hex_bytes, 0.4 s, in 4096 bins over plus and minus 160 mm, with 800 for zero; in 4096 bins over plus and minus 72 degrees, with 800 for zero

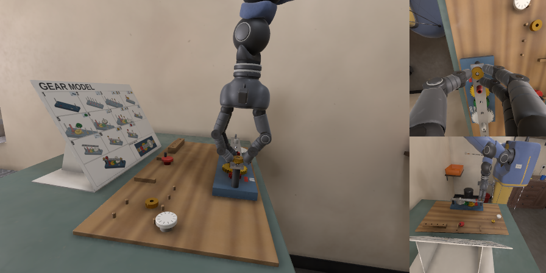R 91 152 467, -1 100 0, -96 -1 29, 18, tips 0 -24 177, 15 18 178, -15 15 176. Base. Camera 272, 1 24 97, 100 -6 0

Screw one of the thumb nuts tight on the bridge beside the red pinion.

80B7FE8077FD7F64DCD7780077481580083C80280082F804800800800
